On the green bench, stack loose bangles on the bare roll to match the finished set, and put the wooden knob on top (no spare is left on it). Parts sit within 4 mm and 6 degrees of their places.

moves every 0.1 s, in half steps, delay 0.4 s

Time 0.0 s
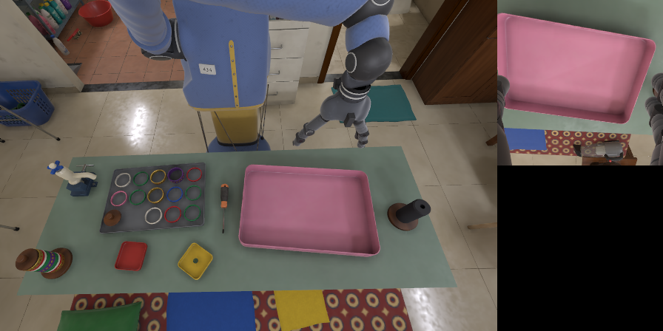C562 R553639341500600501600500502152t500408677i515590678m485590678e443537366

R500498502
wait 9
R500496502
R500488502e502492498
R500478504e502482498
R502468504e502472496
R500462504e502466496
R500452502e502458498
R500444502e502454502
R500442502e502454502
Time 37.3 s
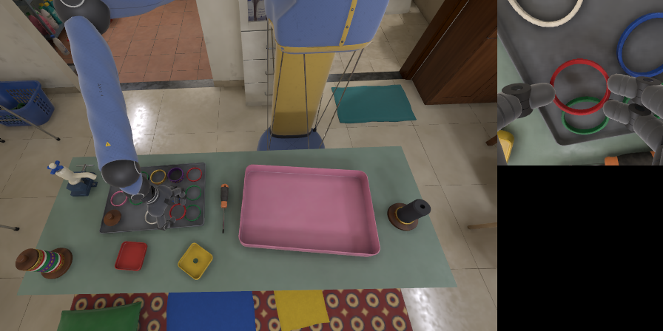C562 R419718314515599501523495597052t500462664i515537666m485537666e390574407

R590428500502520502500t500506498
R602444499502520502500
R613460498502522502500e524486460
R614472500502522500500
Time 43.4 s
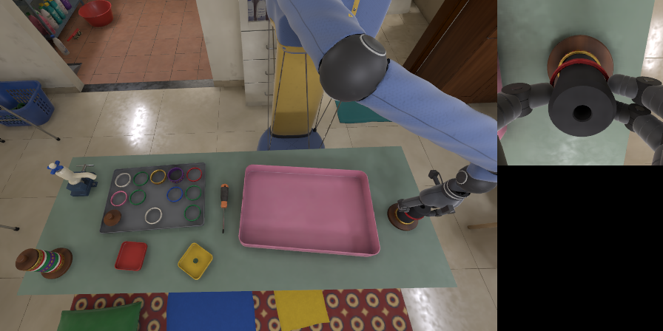C562 R643709308501600500600499496052t500462664i515537665m485537666e547578341

Rt500501500i500499500m500499500
R500496502t500499501i500501501m500501501
Rt500498503i500502504m500502504
Rt500496506i500504506m500501504
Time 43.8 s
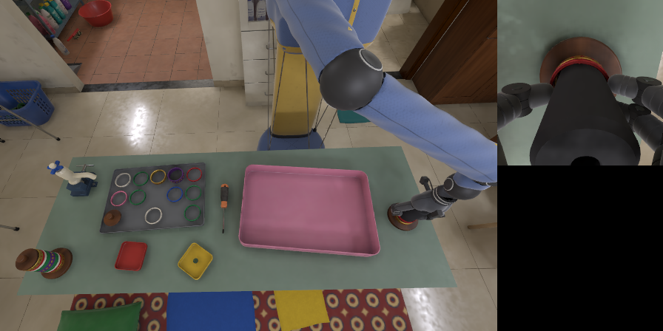C562 R643718308502600500600498496053t500462664i515538665m485537666e548585342

Rt500496507i500505508m500505508
Rt500497506i500504506
Rt500498503m500504504
hold
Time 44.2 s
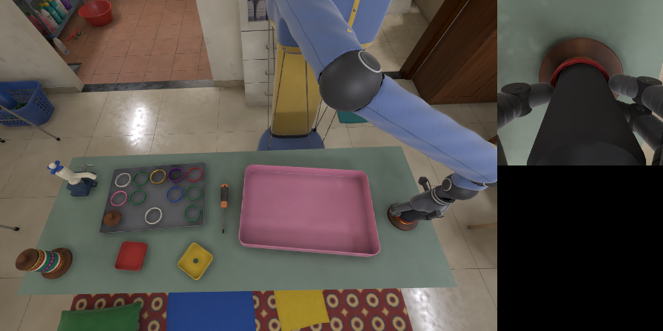C562 R643718308502600500600498496058t500460667i515540669m485539669e548585342

hold
R500486502t500498500
R500472502
R500446502
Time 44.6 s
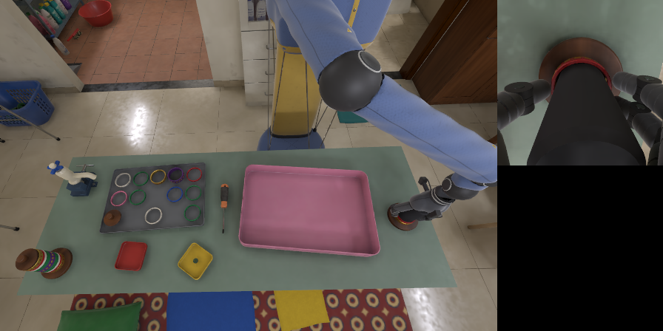C562 R643718308502600500600498496066t500456673i515545675m485544675e548585342

R502424502e499452494
R500402502
R500388502
R482390502
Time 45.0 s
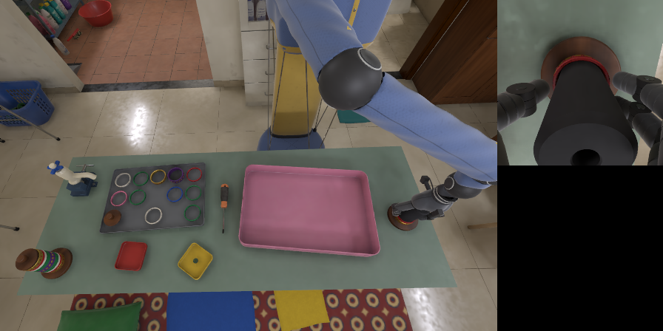C562 R643713308502600500600498496067t500454673i515545675m485544675e546582341

R460404503t500502497i500497496m500498496e455436492
R426434502502502502500t500505492i500495492m500496492
R402464502t500505492i500495492m500496492
R385488504t500504499i500498500m500498500
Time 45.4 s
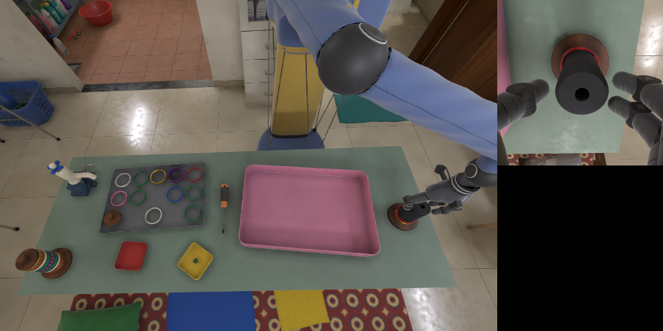C562 R641691309502600499600498496068t500454673i515545675m485544675e541567340

R381496504t500498502i500499498m500499498e390494493
R381498504t500501500i500499500m500499500e390490498
R385498504t500505501i500495497m500495497e391490503
R385498504t500500499i500501499m500500499e393494507
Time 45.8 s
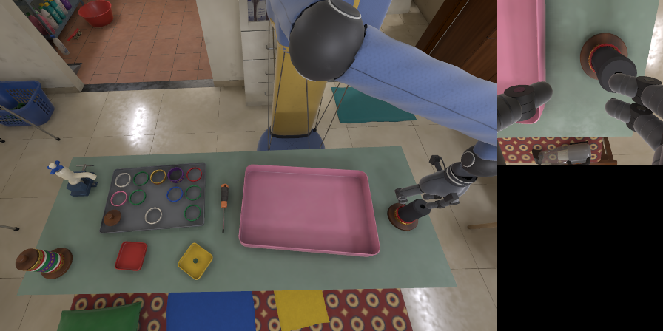C562 R626682309501600499600498495057t500459666i515539667m485539667e528560338

R385496502t500502499i500499500m500499500e395492511
R385500504t500498497i500502500m500502500e400500513
R387498504e402500518
R387500504m500501499e398496523
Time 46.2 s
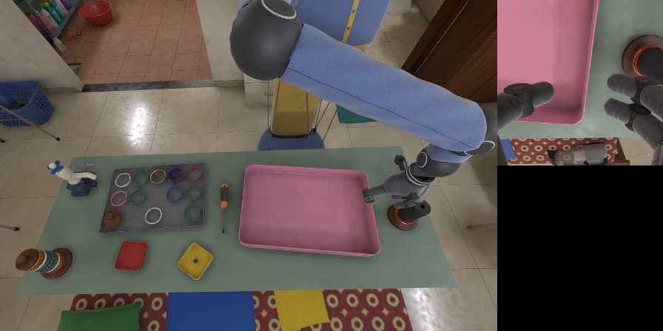C562 R598682309502600499600498495052t500462668i515536666m485537667e498557338

R387500504e399498527
R385496502e401492532
R387496502e407492534
R387496502e406496538
